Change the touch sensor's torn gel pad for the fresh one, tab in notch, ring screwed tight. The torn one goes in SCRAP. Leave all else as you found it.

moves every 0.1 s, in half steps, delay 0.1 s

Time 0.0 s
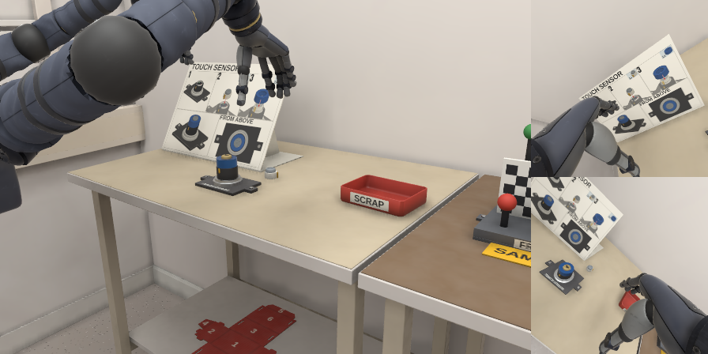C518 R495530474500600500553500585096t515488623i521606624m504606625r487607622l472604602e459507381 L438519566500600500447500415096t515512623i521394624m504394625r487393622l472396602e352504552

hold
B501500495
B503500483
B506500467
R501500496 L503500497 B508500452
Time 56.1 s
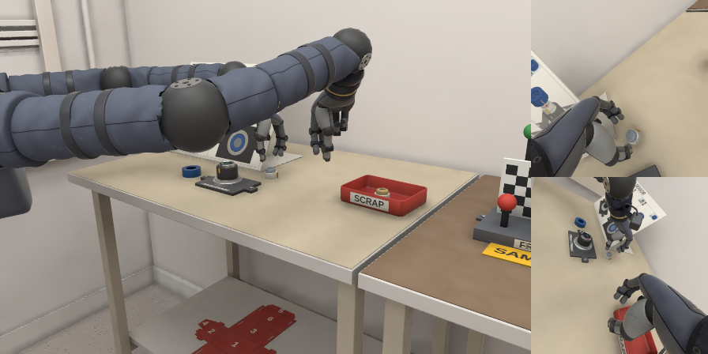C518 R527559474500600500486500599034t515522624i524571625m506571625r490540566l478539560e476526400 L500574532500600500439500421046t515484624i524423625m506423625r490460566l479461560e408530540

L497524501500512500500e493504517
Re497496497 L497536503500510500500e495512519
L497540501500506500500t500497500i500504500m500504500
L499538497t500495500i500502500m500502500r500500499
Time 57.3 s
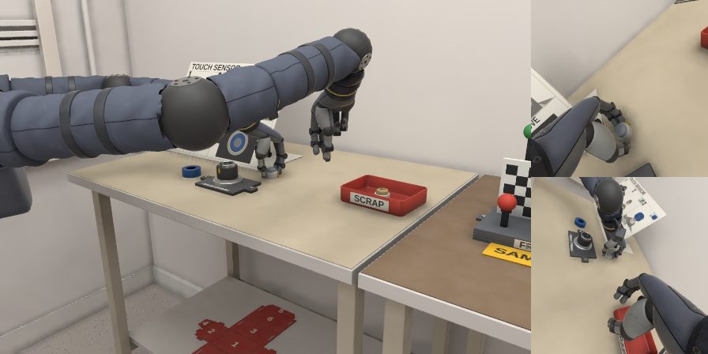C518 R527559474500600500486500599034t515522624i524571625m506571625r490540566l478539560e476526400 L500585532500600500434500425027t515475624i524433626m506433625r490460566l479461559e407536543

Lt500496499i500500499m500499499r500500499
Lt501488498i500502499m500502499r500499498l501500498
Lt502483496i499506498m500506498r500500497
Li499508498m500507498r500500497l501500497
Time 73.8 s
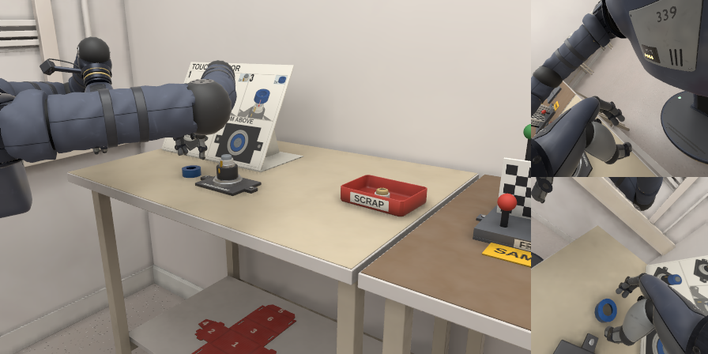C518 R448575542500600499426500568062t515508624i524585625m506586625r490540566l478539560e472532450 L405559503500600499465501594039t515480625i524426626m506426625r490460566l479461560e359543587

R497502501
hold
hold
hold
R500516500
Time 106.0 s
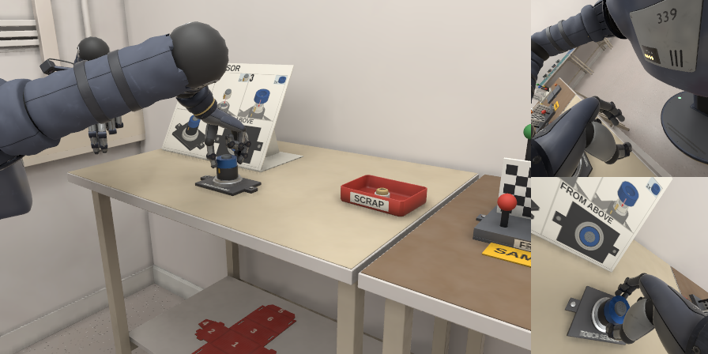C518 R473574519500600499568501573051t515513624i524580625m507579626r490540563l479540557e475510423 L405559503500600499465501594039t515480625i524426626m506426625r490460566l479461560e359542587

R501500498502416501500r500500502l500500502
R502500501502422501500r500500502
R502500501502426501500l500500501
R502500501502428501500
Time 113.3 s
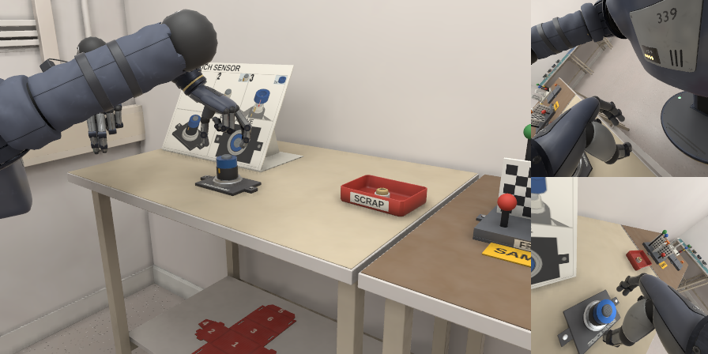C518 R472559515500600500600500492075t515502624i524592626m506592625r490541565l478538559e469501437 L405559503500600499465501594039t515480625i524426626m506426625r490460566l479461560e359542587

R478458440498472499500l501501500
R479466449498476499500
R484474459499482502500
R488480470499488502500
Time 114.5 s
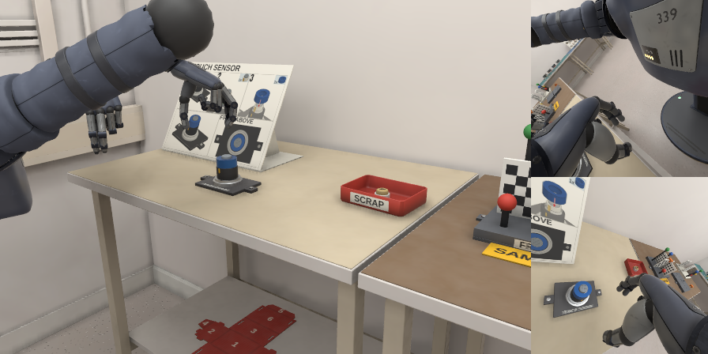C518 R466547498500600499599500515075t515502624i524592626m506592625r490540566l479539559e470498419 L405559503500600500465501594039t515480625i524426626m506426625r490460566l479461560e359542587

hold
hold
hold
hold
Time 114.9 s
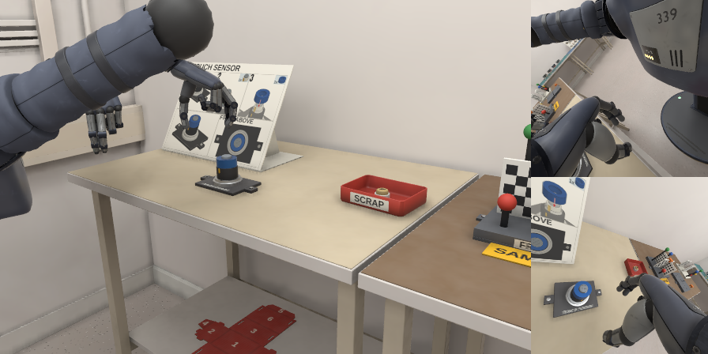C518 R466547498500600499599500515075t515502624i524592626m506592625r490540566l479539559e470498419 L405559503500600500465501594039t515480625i524426626m506426625r490460566l479461560e359542587

done
